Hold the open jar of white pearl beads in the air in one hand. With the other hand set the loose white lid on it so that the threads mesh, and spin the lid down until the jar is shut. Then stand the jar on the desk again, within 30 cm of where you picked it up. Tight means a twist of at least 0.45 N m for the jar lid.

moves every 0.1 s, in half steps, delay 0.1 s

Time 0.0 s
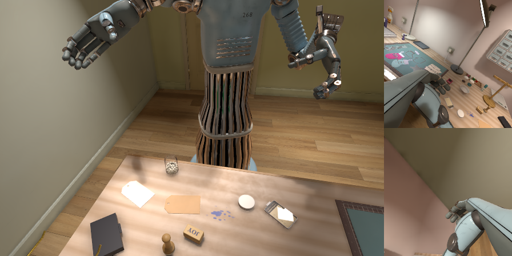C536 R434535384508535407406533504108t516523626i525655627m507655627r489656622l472656603e417496475 L579571408411544486474476594108t516477626i525345627m507345627r489344622l472344603e622592507

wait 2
Rr500488503l500497502
Rr499453501l502470515
Ri501500500r500421478l507429508
Rr501424450l509412473
Rr501455452l504439449
Rr502486472l502476457
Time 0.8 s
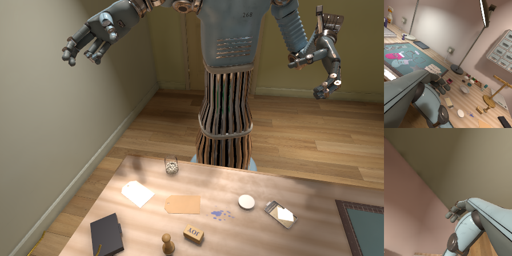C536 R434535384508535407406533504108t516523626i526655627m507655627r488577602l478585611e417496475 L579571408411544486474476594108t516477626i525345627m507345627r489344622l472344603e622592507

Rr501498495l500497478
Rt500500499r501499497
Rl501500495
hold
Rt500499500r500500498l501500498 Lr499514504l500504503
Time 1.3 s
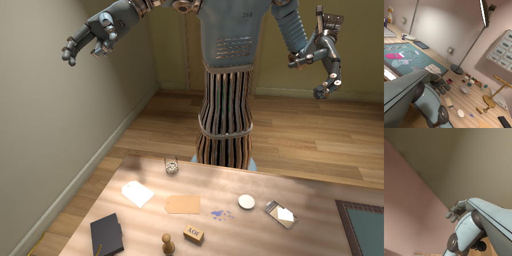C536 R434535384508535407406533504108t516524626i526655627m507655627r490563573l479560565e417496475 L579571408411544486474476594108t516477626i525345627m507345627r489344622l472344603e622592507

Lr499553499l502530515
Li501500500r501582474l507575506
Lr502573450l508587471
Lr502539457l506560445
Lr501511478l501521457
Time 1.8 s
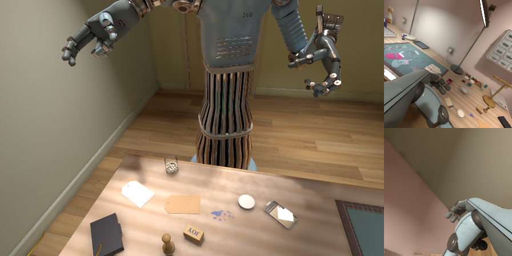C536 R434535384508535407406533504108t516523626i526655627m507655627r491563572l479561563e417496475 L579571408411544486474476594108t516477626i526345627m507345627r489425600l478418610e622592507

Lr501502495l500501481
Lr501501497l501500495
hold
Rt500503500i500496500m500497500 Lt500497500i500504500m500503500r500501495l501501497
R487514499504494500500t500508502i500488500m500488500 L492508491500502496500t500492502i500512500m500512500
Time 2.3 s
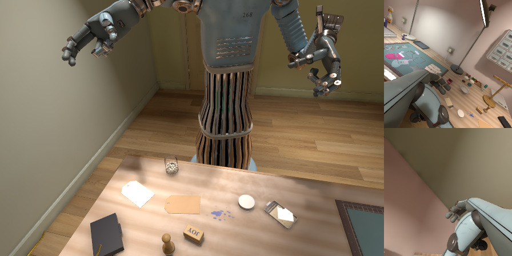C536 R434535384508535407406533504108t516523626i526655627m507655627r491563572l479561563e417496475 L579571408411544486474476594108t516477626i526345627m507345627r491437576l479439565e622592507

R471534495508488497500t500510502i500488500m500488500 L482518478499506487500t500490502i500512500
R457554492512484497500t500511500i500488500m500488500 L469528465497508480500t500490500i500512500m500512500
R449566490514478496500t500512500i500488500m500488500 L462536458498508478500t500488500i500512500m500512500
R445574492517474497500t500510499i500495500m500495500e476558555 L460540454497510476500t500490499i500505500m500510500
R447582495517472497500t500506500i500495500m500495500e481556552 L456542452496512474500i500505500m500505500
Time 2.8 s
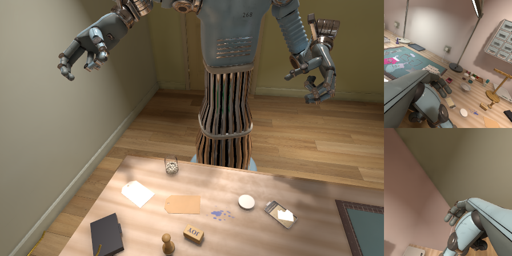C536 R426546382520543412406535495086t516537628i526638627m506639627r491563572l479561563e413502484 L574578401417555491476480595086t516464628i526362627m506361627r491437573l479440562e621592500

R455588495511470498500m500497500e488542545 L455542450496512472500i500503500m500503500
R460590499507468500500t500504499e489552547 L455544448496510472500t500496499
R470592505506468501500t500497499i500498500 L454544449496510472500t500500499i500501500m500501500
R484596508503468501500t500501500i500496500m500496500r500500497l501500498 L453544451496512472500t500495501i500504500m500504500r500500497l501500498
R495596510499466503500i500499500m500499500r500501500l501500500 L455544450496512472500t500498500i500501500m500501500r500499499l501500500
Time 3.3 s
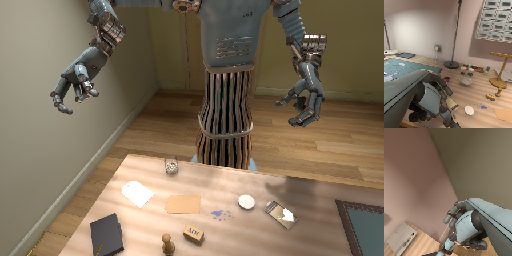C536 R415571382545551426412537472074t516543628i526633627m506633627r491563572l479561563e409516496 L562591387433574497484489598073t516457628i526367627m506368627r491437572l479440562e617591485

R506592513496466505500t500506501i500497500m500497500r500500498l501500498e500574531 L454544449495510473500m500499500e484498470
R518592514494468506500t500502500i500502500m500502500r500500501l501500501e507608538 L452544450495510473500i500498500e467494447
R530592514493470504500t500501500i500502500r500500501e516614537 L452544450496510472500l500500501
R542590514492470505500e526610534 L454546449496512472500
R552582515491470508500e531598528 L455544450496512472500
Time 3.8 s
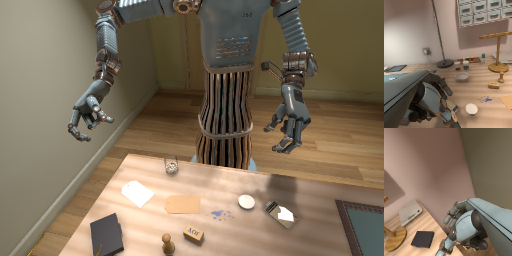C536 R419597386563551442423533445071t516545628i526632627m506632627r491562571l480561562e411538504 L550604373455589501493495600070t516455628i526368627m506367627r491437572l480440562e608589469

R560576517488472507500e539594528 L453544451497510473500
R564572516484472508500e546592525 L452546450496510474500
R569568516482474509500e549582521 L453544451495512473500
R571562515484476508500e543566513 L455542455496512474500e460466447
R568554514485480507500 L460540459495510477500e462464451
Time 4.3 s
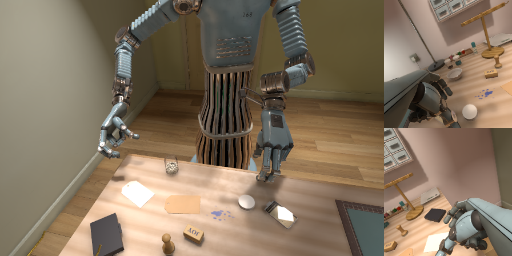C536 R436618390574549454440518422072t516545628i526633627m506633627r491563572l480561563e422563511 L538617359481598502504499600070t516455628i526368627m506367627r491437572l479440563e596583455

R560546512485482507500 L467534462496508479500e455470462
R550538511490484506500 L470528471497506483500e454478472
R539530509493488504500 L476522477497504488500
R525516506495492503500 L486514485499504494500
L495504496499502498500
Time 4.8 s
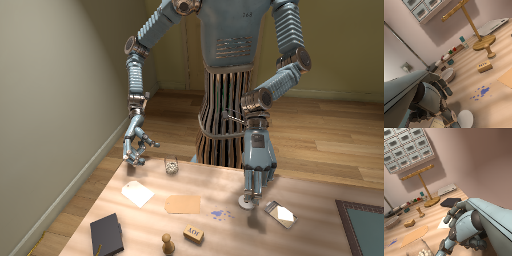C536 R451630394578548460452505412072t516545628i526633627m506633627r491563572l480561563e429573510 L530626350499600500511500599070t516455628i526368627m506367627r491437572l479440563e585575445

hold
R500500500
Rt500503500i500496500m500496500 L500502500t500496500i500504500m500504500
R513506494t500505500i500495500m500495500 L502514499t500495500i500505500m500505500
R531514490 L501528502t500499500i500501500m500501500
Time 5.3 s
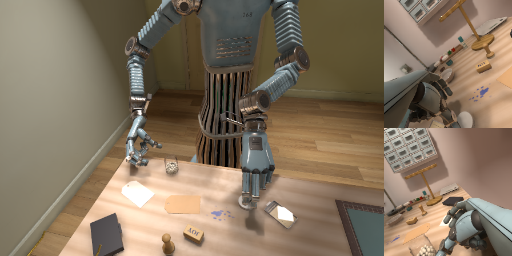C536 R453631394578549461454504412071t516545628i526632627m506632627r491563572l480561563e429573510 L529627349500600500512500599069t516454628i526368627m506368627r491437572l479440563e583574444

R544520484502500499500t500504500r500500499 L504540502t500493500i500505500m500505500r500500498l501500498
R549520481t500502500r499500500 L504544502t500498500i500502500m500502500r500500499l501500500
R547516480 L501542502t500492500i499506500m500506500r500500497l501500498
R540512482 L501536502t500502500i500499500m500499500r499500501l500500501
R531508485 L503526501
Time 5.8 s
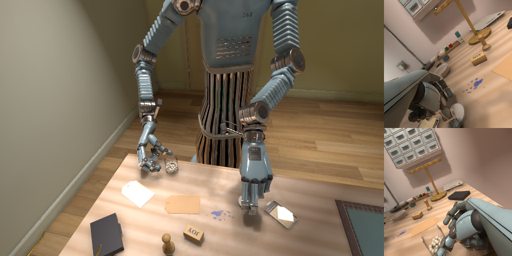C536 R464636389579548461454505411061t516550628i526628627m506628627r490563572l480561563e437582507 L529638349500600500512500599057t516447628i525374627m506374627r491437571l480439562e580576446

R521504489 L501518502
R511502495 L500510500l501500501
R504500500 L500504500
hold
hold
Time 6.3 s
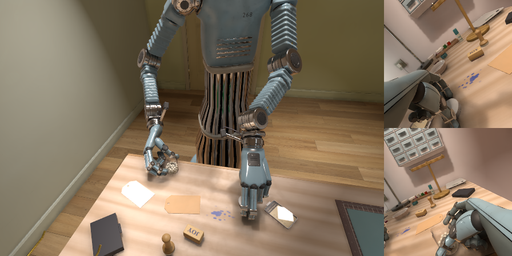C536 R469637387579548461454505412061t516550628i526628627m506628627r490563572l479561563e441586506 L529642349500600500512500599060t516449628i526373627m506373627r490437572l479439563e578576446

R501502497t500502500i500499500m500499500 L502500499t500497500i500502500m500502500r500500499l501500500
Rt500507500i500495500m500495500r500500497l501500498 L503502498t500488500i499508500m500508499r500500496l501500497
R501502497t500505500r500501500l501500500 Lt500480499i499514499m500513498
R502500499t500505500i500495500m500495500 Lt501476498i499517499m500516498r500500496l501500496
Rt500504499i500495500m500495500 Lt501478497i499516499m500515498r500500496l501500496
Rt500504499i500495500m500495500 Lt501478496i499516498m500515498r500500496
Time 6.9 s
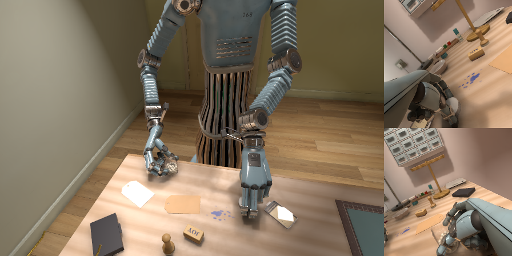C536 R469638386579548462454505412051t516556628i526623627m506623627r490563571l479561562e441586505 L530642349500600500512500599043t516439628i525380627m506380626r491437569l479439560e578576446

Rt500499500i500495500m501500500 Lt501475495i498520498m500519498r500500496l501500497
R500500500t500503500i500497500m500497500r500500499 Lt501479496i498517498m500517498r500500496l500500497
Rt500512499i499492499m500492498r500500496l501500497 Li498516498l500500497
Rt501523497i498488498m499486497 Lt503477496i498517498m500518497r499500496l500500497
Rt501523497i498486498m500485497r500500496l501500496 Li498516498m500517497r499500496l500499497
